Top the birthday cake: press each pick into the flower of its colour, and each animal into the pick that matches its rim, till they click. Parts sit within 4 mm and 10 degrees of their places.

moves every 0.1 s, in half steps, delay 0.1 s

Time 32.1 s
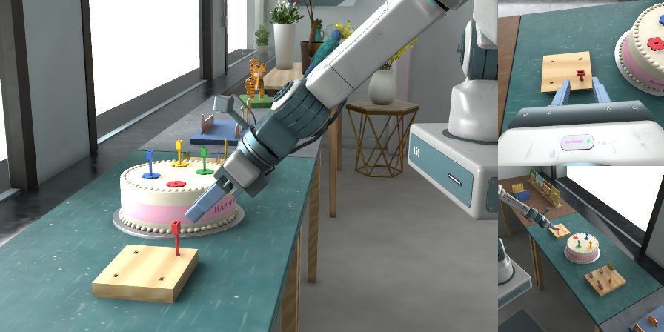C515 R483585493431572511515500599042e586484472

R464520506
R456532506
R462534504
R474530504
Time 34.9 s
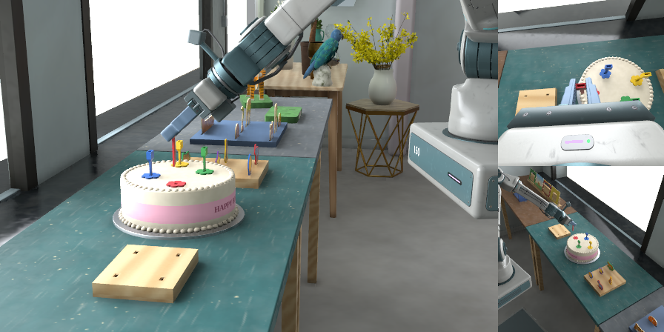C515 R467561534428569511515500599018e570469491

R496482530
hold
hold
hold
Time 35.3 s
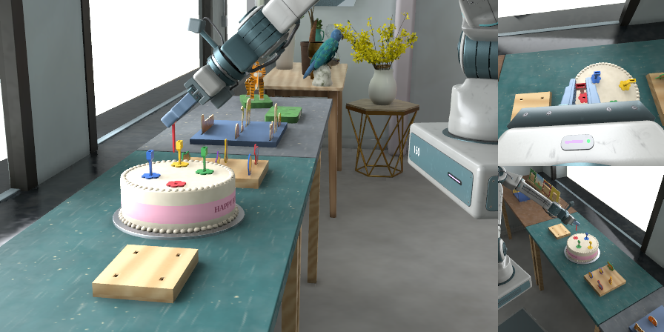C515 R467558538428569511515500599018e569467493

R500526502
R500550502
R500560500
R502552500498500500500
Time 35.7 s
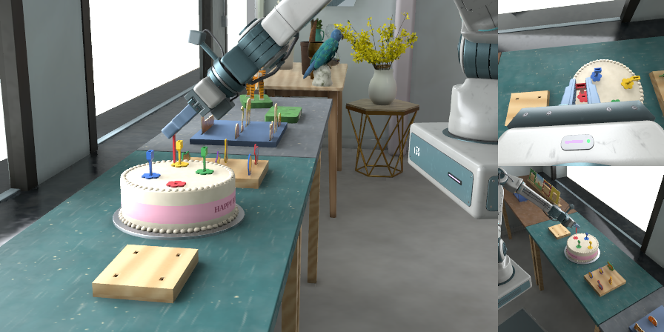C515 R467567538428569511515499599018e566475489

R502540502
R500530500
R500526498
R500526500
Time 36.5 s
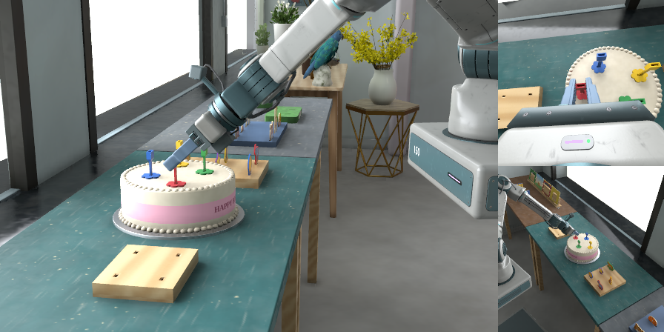C515 R467579538428569511515500599018e562487484

R500526498500498498500
hold
R498526498
hold
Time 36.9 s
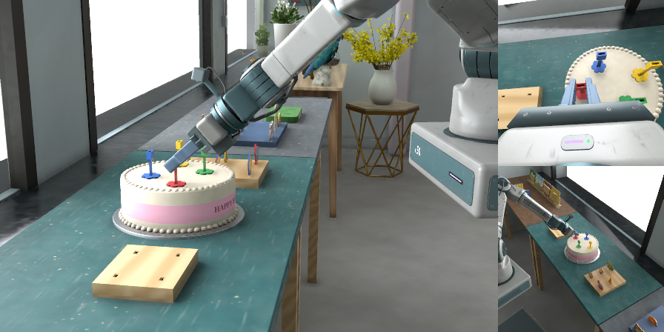C515 R467579538427567511515501599018e562489483

R498524498
R498512498e498500502
R498500498e500488506
R498496498e500486508
hold
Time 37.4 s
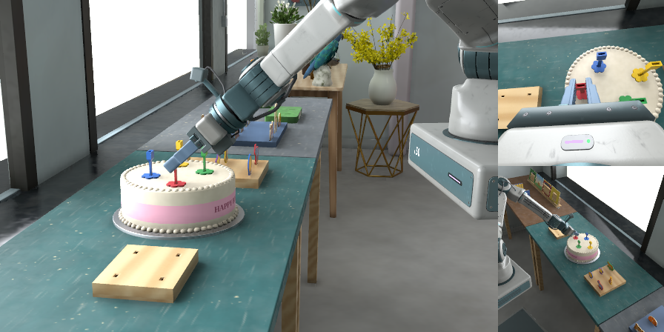C515 R467579538428568511515500599018e562488483

hold
hold
R500496500500500500524
hold
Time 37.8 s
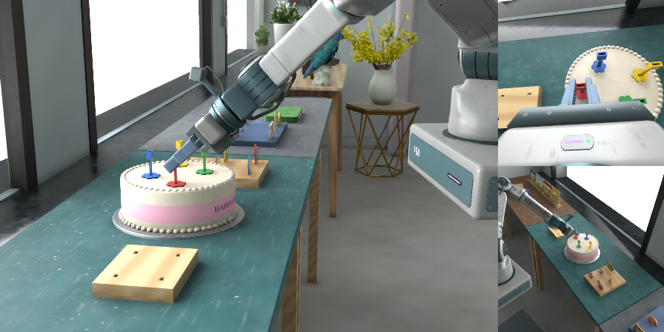C515 R467579538428568511515500599032e562488483

hold
hold
R500500500
hold
hold
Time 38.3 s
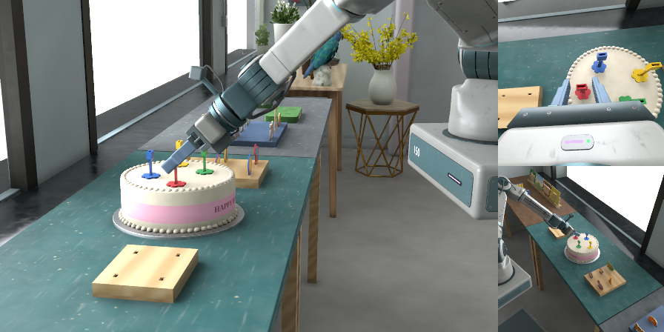C515 R467579538428569511515500599042e562488483

R512480502500504498500
R524462506498508498494
R538452526498520500500
R546460550500534500500
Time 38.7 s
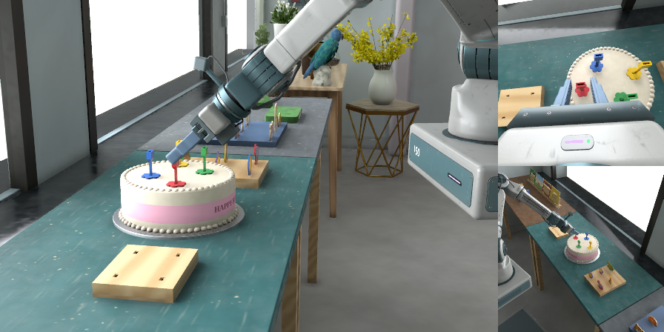C515 R471572540429569515521501598036e566480485

R547474566500540500500
R541486572500540500500
R535496574500542498500
R533502570500542498500
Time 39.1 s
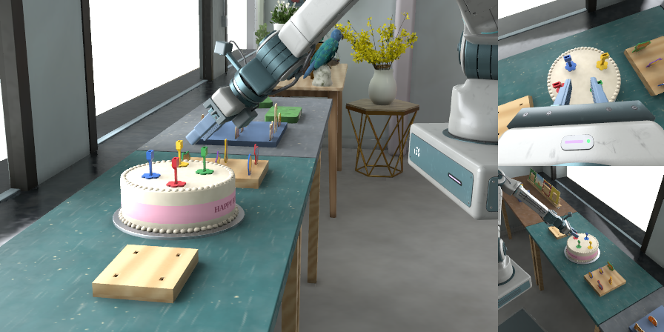C515 R480569554437569535548501587036e569473489

R531506568500542498500
R531508566500540500500
R527508564500540500500
R529510564500542498500
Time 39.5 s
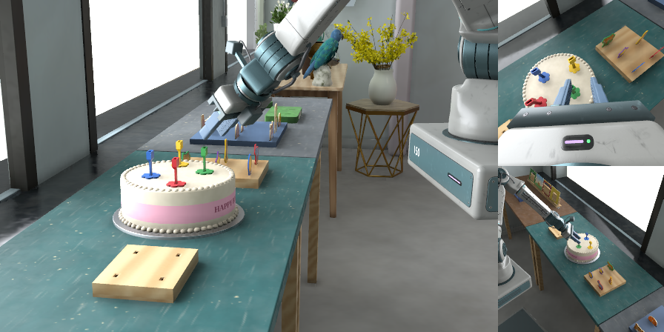C515 R486570568450570551572501570036e565472493

R527512562498542498500
R527514562498540500500e464488546
R527514562500540500500e462492548
R527514562500540500500e460492552
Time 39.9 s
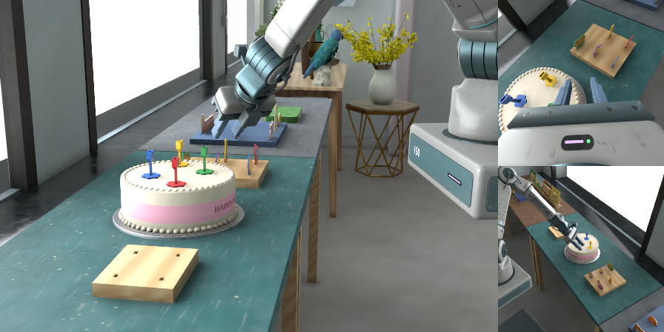C515 R492573581467570563589501546036e557469502

R529518562500542498500e459496558
R527518562500542498500e457500558
R527522564498540498500e457502564
R529524566498540500500e455506568
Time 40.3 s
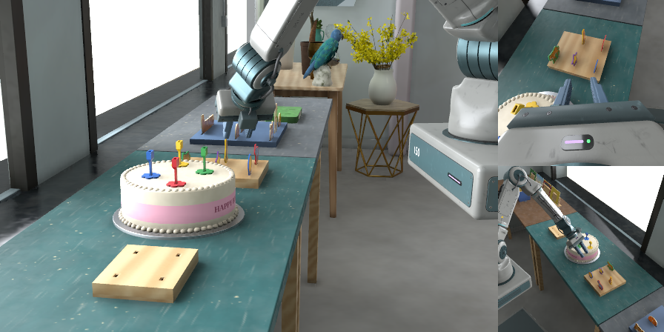C515 R497576594488571570598500518036e549469514

R531528570500540500500e455512574
R529532568500538500500e455518574
R523536556500532500500e461522564
R516532538498524500500e468520552
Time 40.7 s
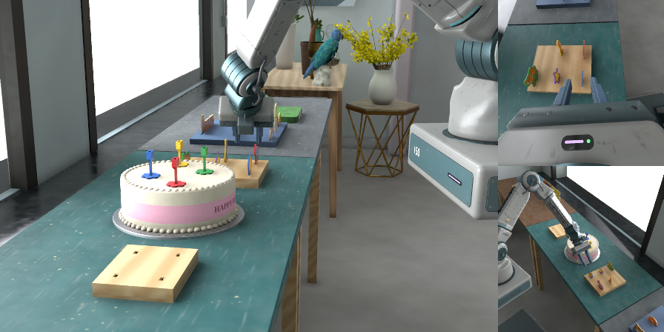C515 R503583607507571571600500491036e540473529

R508520518e482512530
R504506506500504500500e494504512
R500500500e500500502
hold
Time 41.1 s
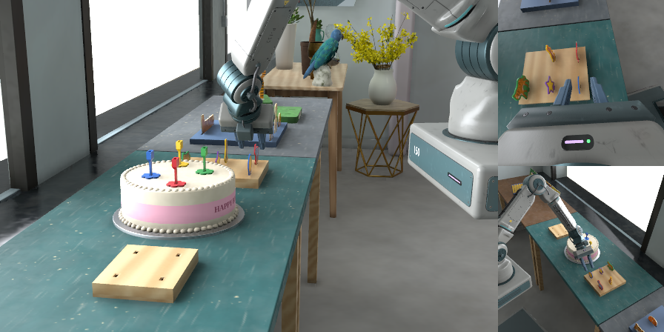C515 R504586610511571570599500485036e537474533

R498502502500500500488
R496520512
R494540522
R494554522
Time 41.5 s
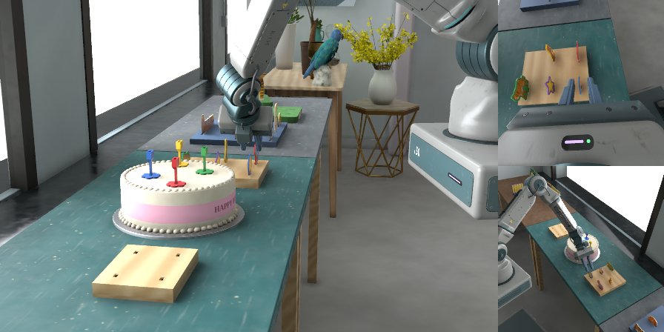C515 R504588611511571570599500485024e536475533

R496556512
R500546504
R500532500
R500514500
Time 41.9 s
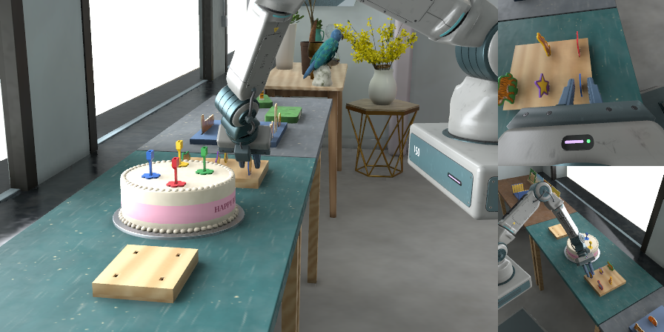C515 R503599613511571570599500485024e530486534

R500504500
hold
R500500500500500500476
hold
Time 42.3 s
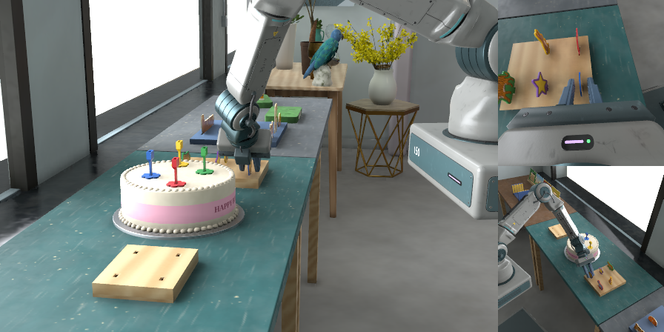C515 R503600613511571570599500485007e530486534

hold
hold
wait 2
R498472498
R494444490
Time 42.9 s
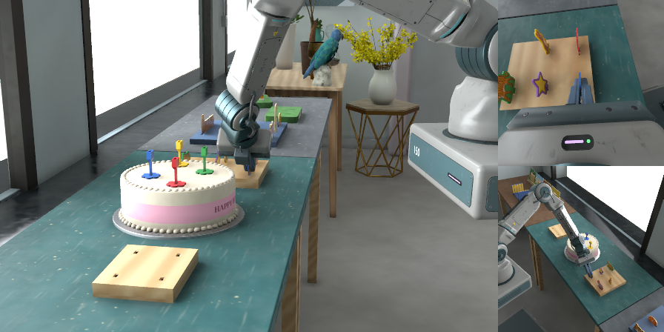C515 R503599613511571570599500485002e530486534

R484418470
R474410448
R463414430
R457424420e538450494
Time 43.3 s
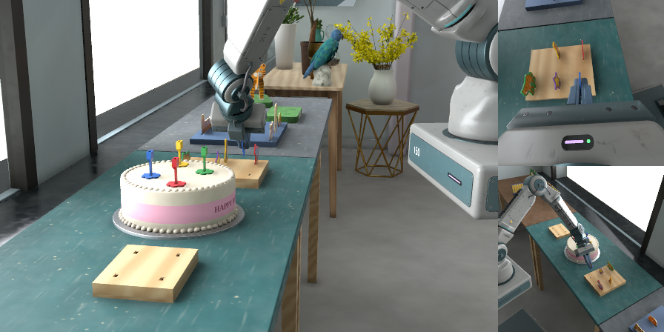C515 R499583606510571570599500485002e537474534

R453434414e530464494
R451440410e522478486
R449450404e514494474
R447460402e504504474
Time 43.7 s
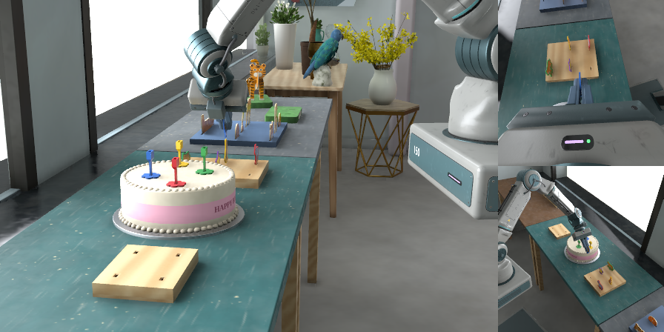C515 R488568585511571570599500485002e544466530

R445470401e494512486
R445476401e488520488
R445484398e480530488
R445490400e476538486
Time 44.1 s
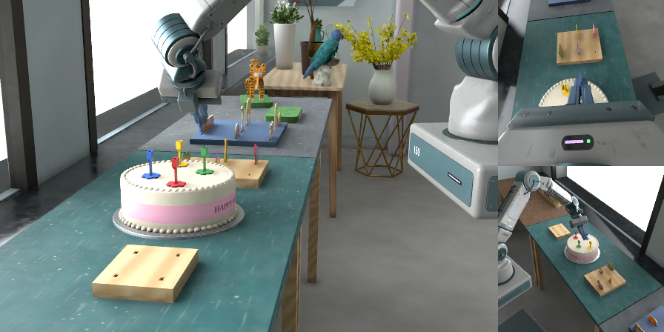C515 R477562564511571570599500485002e542470527

R455498420
R469502442
R484502470
R494500488
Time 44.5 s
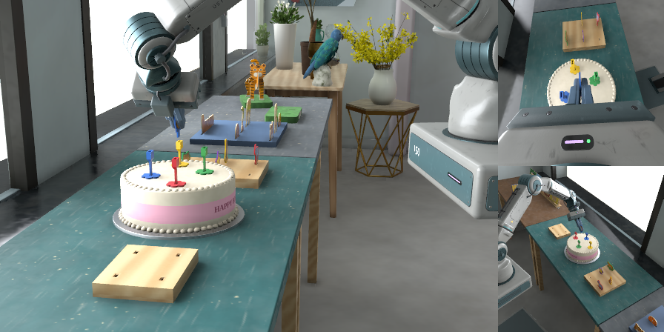C515 R470562551511571570599500485002e539476524

hold
hold
R476506504e482520518
R454512508e466542526
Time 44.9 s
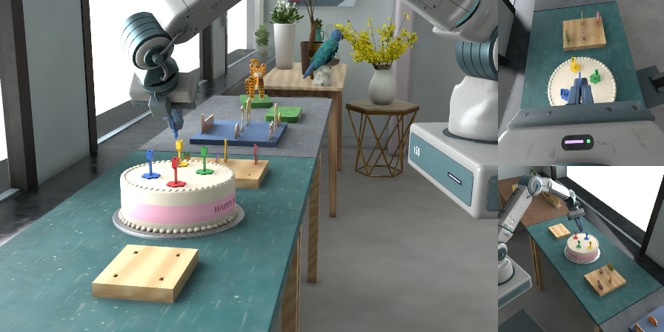C515 R469562551511571570599500485002e538477524

R442520515
R450522510498498500500
R466522504
R480518504500500500500
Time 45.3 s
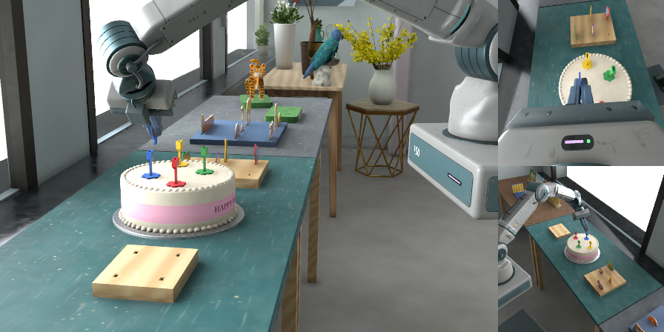C515 R458567553511571569599499486002e530489528

R490512502
hold
hold
hold
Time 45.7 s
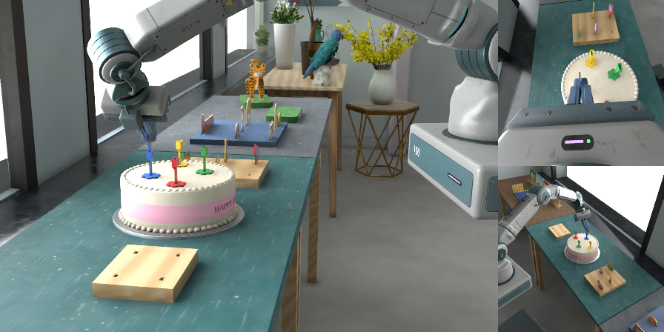C515 R457568553511571570599499485002e529491528

hold
R500508498
R500518498
R500530498
R500534500
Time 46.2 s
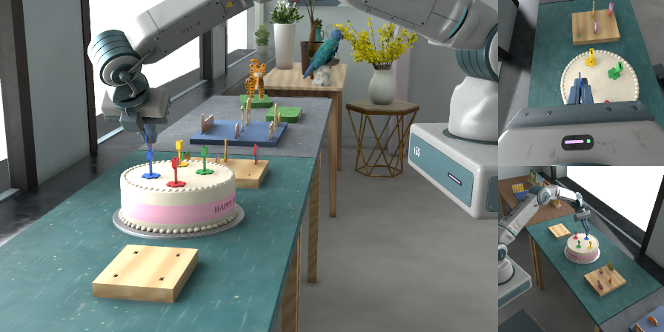C515 R457570553511571570599499485002e529492528

R500524498
R500524498498498498500
hold
hold
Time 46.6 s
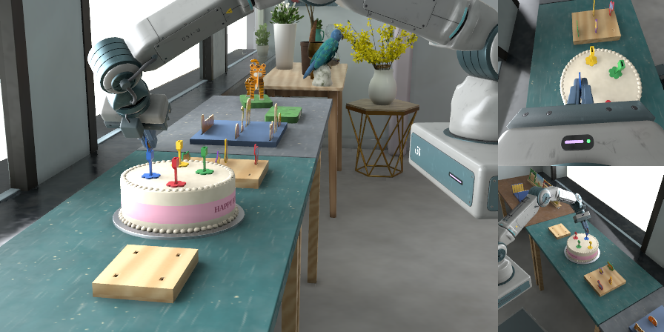C515 R457572553511570571599499486002e528494527

R500510500
R500498500
R500494500
hold
